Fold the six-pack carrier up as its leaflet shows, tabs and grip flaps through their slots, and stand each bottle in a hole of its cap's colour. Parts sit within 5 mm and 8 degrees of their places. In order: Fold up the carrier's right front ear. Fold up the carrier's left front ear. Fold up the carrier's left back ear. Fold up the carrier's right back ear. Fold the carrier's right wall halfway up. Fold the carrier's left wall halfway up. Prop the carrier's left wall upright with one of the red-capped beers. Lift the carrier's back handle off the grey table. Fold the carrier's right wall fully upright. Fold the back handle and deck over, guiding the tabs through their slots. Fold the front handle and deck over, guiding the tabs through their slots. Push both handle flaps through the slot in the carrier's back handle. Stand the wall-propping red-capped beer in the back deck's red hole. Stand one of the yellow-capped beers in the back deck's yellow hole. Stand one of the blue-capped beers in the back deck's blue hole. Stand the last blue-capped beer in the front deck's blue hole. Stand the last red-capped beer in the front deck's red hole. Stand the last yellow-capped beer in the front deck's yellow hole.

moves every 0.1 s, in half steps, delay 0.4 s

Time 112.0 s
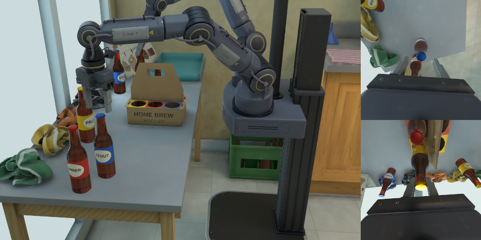C525 R453610649463593505486500401029e539533687 L436618521501600500588500453065e513557536

R503538502
R503526502500500500513
R504512501
hold
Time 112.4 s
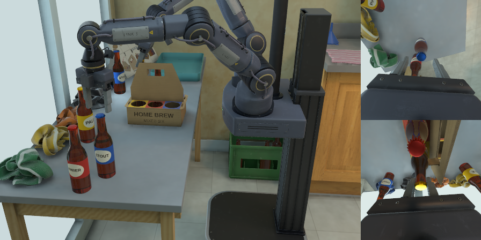C525 R453624649463593505486500401029e535536685 L436618521501600500588500453065e513557536

R503500502
R502494504
R502468504
R502438504
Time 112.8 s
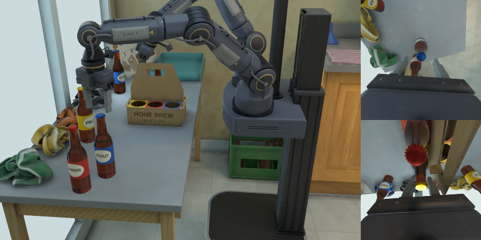C525 R453629649463593506486500401041e533537684 L436618521500600500588500453065e513557536

R494418515
R483414532
R468442560
R456472581500500500507
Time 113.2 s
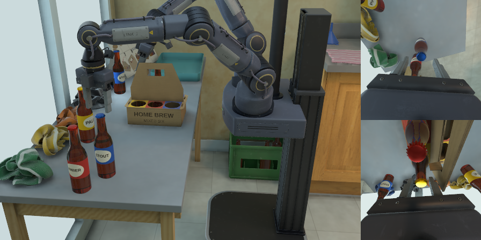C525 R453625649463593506486500401042e533536685 L436618521501600500588500453065e513557536

R449494591
R449500594500500500512
R451502592
R449500594501500503505
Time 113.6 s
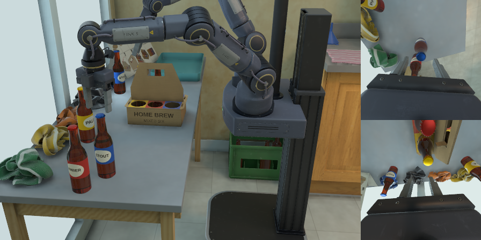C525 R448611658463593505486500401042e537535689 L436618521500600500588500453065e513557536

R448502593
R449502591500500500505
R448506593500500500500
R450508590
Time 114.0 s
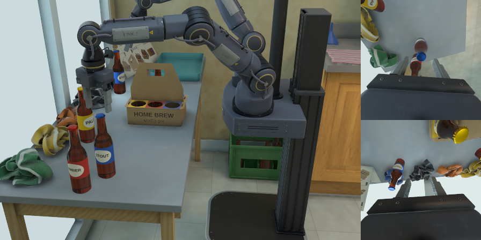C525 R438611675463593505486500401054e533539695 L436618521501600500588500453065e513557536

R454514585
R458520578
R466524567
R475520551
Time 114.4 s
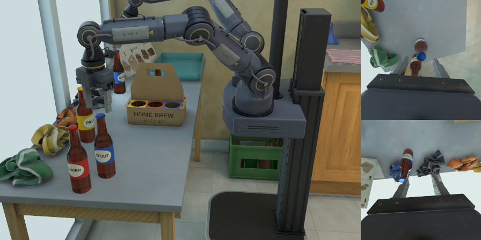C525 R425612697463593505486500401064e526546701 L436618521500600500588500453065e513557536

R487510525
hold
hold
R503498499
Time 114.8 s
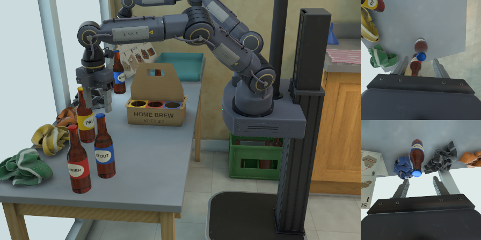C525 R417617712463593505486500401064e518556705 L436618521500600500588500453065e513557536

hold
hold
hold
hold
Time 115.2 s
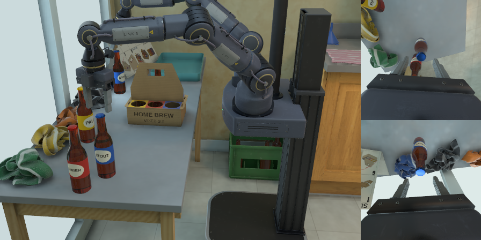C525 R416618714463593505486500401064e516559706 L436618521501600500588500453065e513557536

hold
R503516499
R503534499e495514511
R502546501
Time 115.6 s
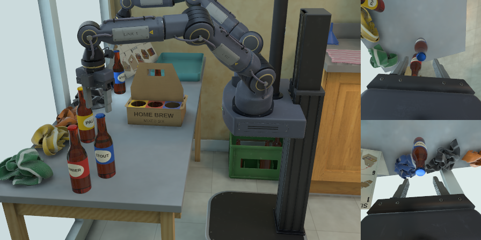C525 R416618714463593505486500401064e516559706 L436618521501600500588500453065e513557536

R502544501
R503536499
R504524501
R504512501
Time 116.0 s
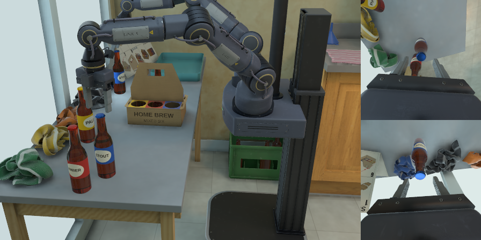C525 R416622714463593505486500401064e516559707 L436618521501600500588500453065e513557536

hold
hold
R502498501500500500460
R502498501500500500460
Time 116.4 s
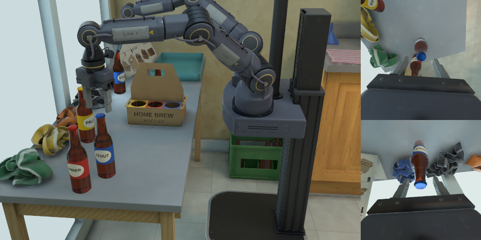C525 R416630714463593505486500401064e515561708 L436618521501600500588500453065e513557536

R502498501500500500460
R503498499500500500460
R503498499500500500460
hold
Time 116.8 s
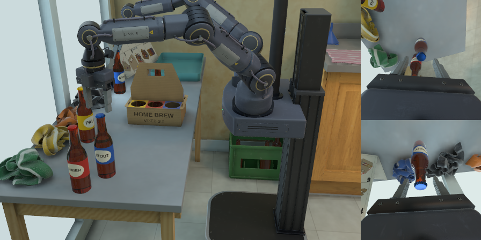C525 R416630714463593505486500401061e515561708 L436618521501600500588500453065e513557536

hold
hold
R504496501
R507478497
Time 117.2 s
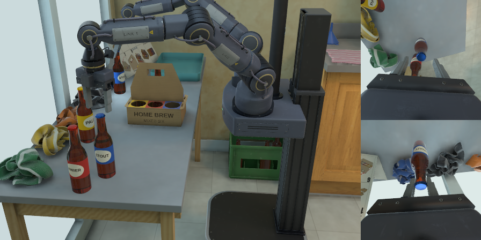C525 R416630714463593505486500401029e515561708 L436618521501600500588500453065e513557536

R513454492
R519420486
R527400482
R540398474
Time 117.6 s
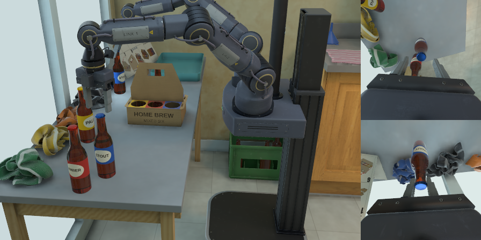C525 R416630714463593505486500401029e515561708 L436618521501600500588499453065e513557536

R552412463
R569444450
R580470441
R588490437
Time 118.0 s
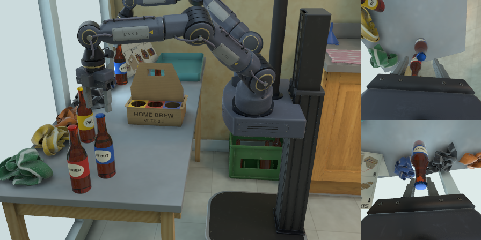C525 R420614710463593505486500401029e519555706 L436618521501600500588499453065e513557536

R588494437
R589496435
R589496435
R589498435
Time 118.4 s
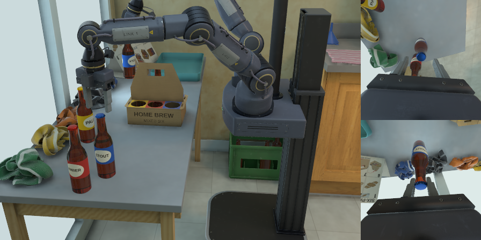C525 R434604699462593506486500401029e533542704 L436618521501600500588499453065e513557536

R590498433
R588496437
R587496434
R586498436
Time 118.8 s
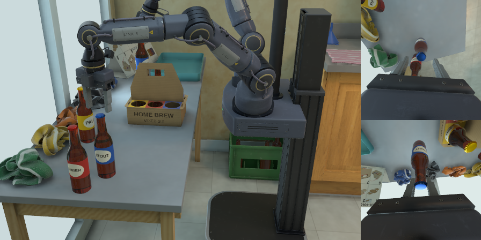C525 R452604685463593506486500401029e547533702 L436618521501600500588499453065e513557536

R589498435
R584498434
R582498428
R560502425
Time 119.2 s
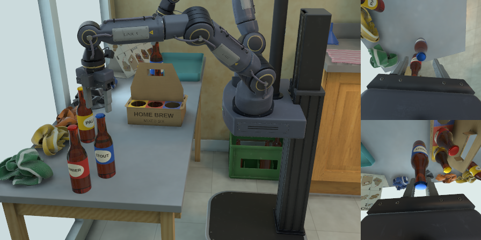C525 R470604671463593506486500401029e559529701 L436618521501600500588499453065e513557536

R535504425
R516506435
R503502453
R501498474
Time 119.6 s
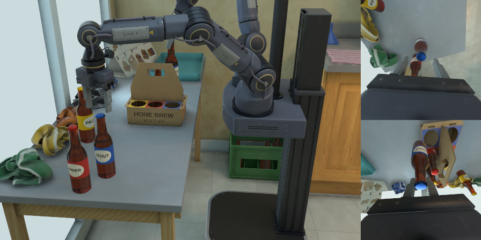C525 R486605658463593506486500401029e568527700 L436618521501600500588499453065e513557536

hold
hold
hold
hold
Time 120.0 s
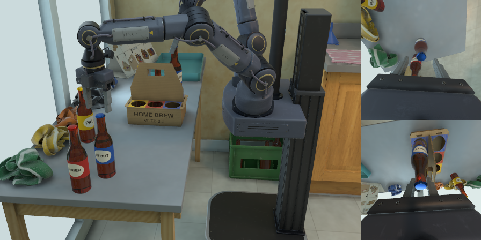C525 R490606645463593506486501401029e562527696 L436618521501600500588499453065e513557536

hold
hold
R502496504
hold
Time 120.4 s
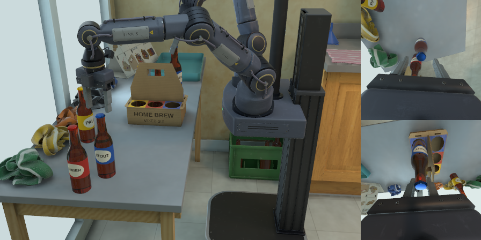C525 R490606644463593506486500401029e562527696 L436618521501600500588500453065e513557536

R503496502
hold
hold
R504502501 L503516502
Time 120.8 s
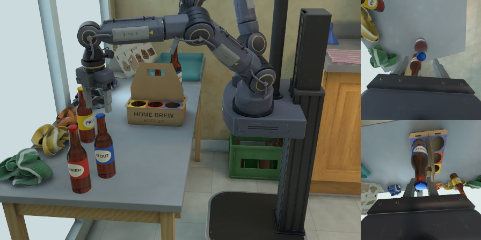C525 R489606644463593506486500401029e562527696 L436618521501600500588500453065e513557536

R504510501 L502534501
R503520502 L503544499
R503530502 L502544501
R503552502 L503538502
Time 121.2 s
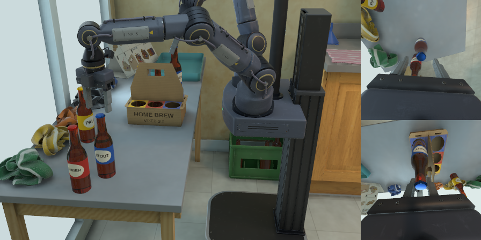C525 R489606644463593506486500401029e562527696 L436618521500600500588500453065e513557536

R503570502 L502528501
R503568502 L503512499
R504558501e462508488
R504540501 L503496502
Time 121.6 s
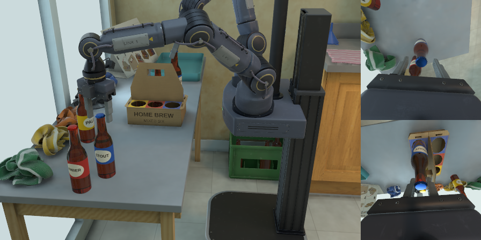C525 R490613644463593505486500401029e560527695 L436628521501600500588499453065e513558535

R505524503
R503510502
hold
R503500502
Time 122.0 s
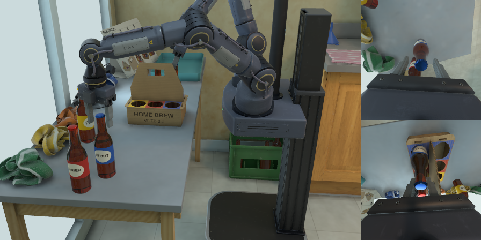C525 R490627644463593506486500401029e553528692 L436630521501600500588500453065e512559534

R503504502498500499513 L502498501499500502460
L502498501499500502460
L502496501500500500460
hold
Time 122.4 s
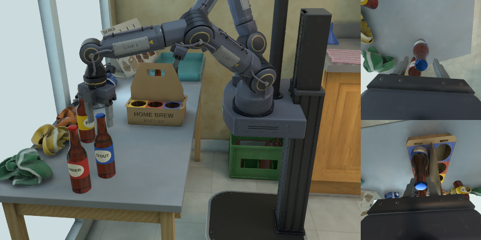C525 R490629644463593505486500401029e551529691 L436630521500600500588500453065e512559535

R502498501500500500500 L503498502500500500460
L503498502500500500460
L503496502500500500466
hold
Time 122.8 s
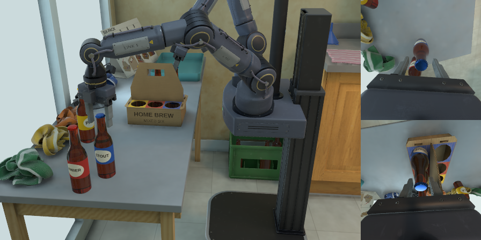C525 R490630644463593505486500401042e551529691 L436630521500600500588500453063e512559535

hold
hold
R503494502 L503494502
R503468502 L504476508
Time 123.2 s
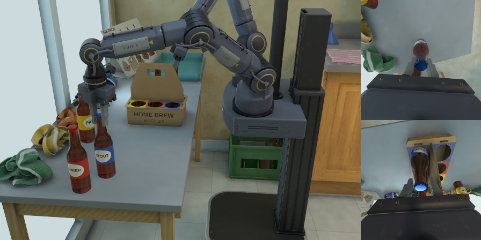C525 R490630644463593505486500401042e551529691 L436630521500600500588500453029e512559535

R502440504 L508452513
R503420517 L512422521
R502412533500500500509 L517402529499502502500
R501430562 L520398541499510502500
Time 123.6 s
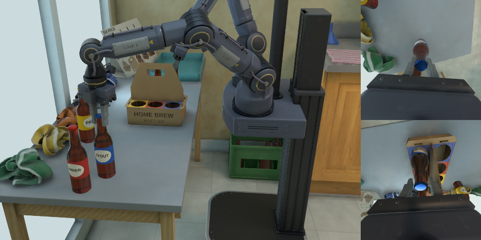C525 R490629644463593505486500401042e551529691 L436630521500600500588500453029e512559535

R500456588500500500517 L528412554499520502500
R500474602 L539444573502528501500
R500482602500500500519 L548470589502532501500e548458509
R500486598 L550488593500532500500e543466508
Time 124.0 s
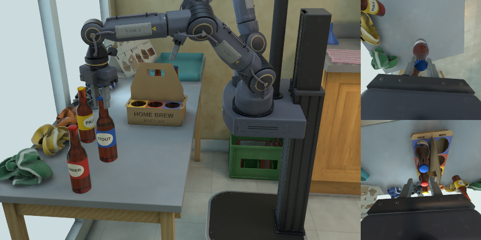C525 R490612648463593505486500401042e561527697 L438614526500600500588499452029e515554537

R500486595 L550494596500534500500
R500488580 L551496599501534498500
R502492557 L552496594501532498500
R501496530 L550498596500532500500
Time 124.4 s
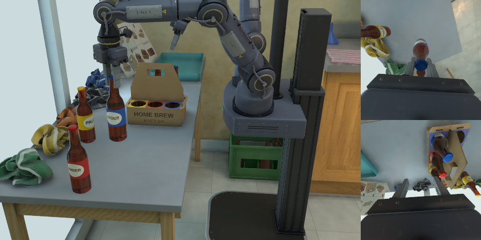C525 R489607669463593505487500401065e574527703 L446605541499600500576500435029e524544541

L552498594500534500500
L550498596500534500500
L550498596501534498500
L552498594501532498500
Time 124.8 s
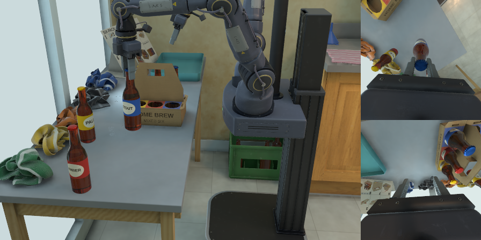C525 R489605683463593504487499401065e582528705 L457605561500600500558500419029e532538543

L550498593500532500500
L552498597500534500500
L552498597500534500500e486500513
L552498594501532498500
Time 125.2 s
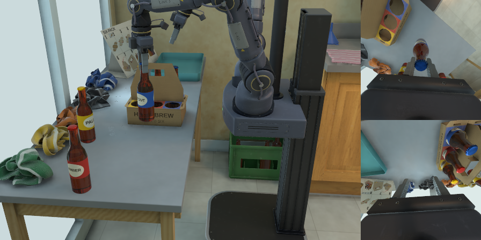C525 R489605684463593505486500401065e582528705 L467606581500600500536500407029e537535547

L550498593503534499500
L546498585500530500500
L541496575500526500500
R502498501 L534498560500522500500
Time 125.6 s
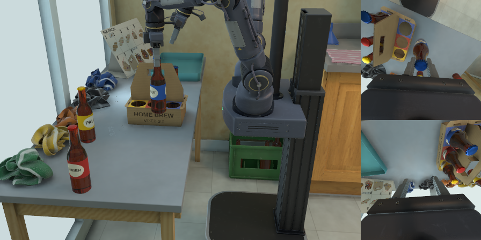C525 R489605684463593505486500401065e582528705 L478606601500600499513499401029e536534550

L524498543502516501500
R503498499 L516496523500508500500
hold
hold
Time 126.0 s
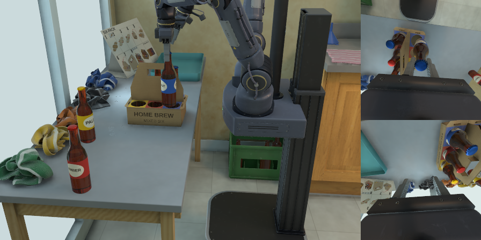C525 R489605684463593505486500401065e582528705 L487607619500600500492500400029e532534555

hold
L501496498
hold
R502498497 L501496496
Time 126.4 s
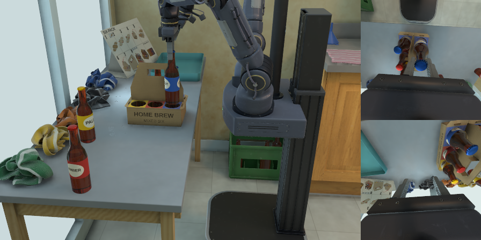C525 R489605684463593505486500401065e582528705 L489607623500600500486500401029e530534557

L501496496
hold
hold
L503502499
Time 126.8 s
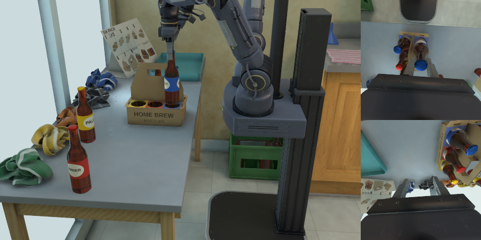C525 R489605684463593505486500401065e582528705 L489607623500600500486500401029e530534557

L503508499
L503518499
L503530499
L503550499
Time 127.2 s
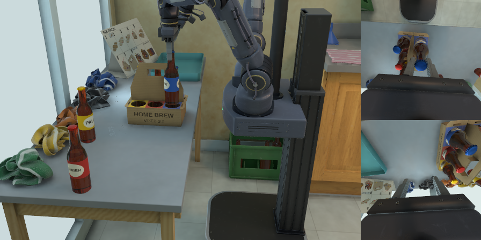C525 R489605684463593505486500401065e582528705 L489607622500600500486500401029e530534557

L503568499
L503570499501500498500
L503558499
L503538499e476514503
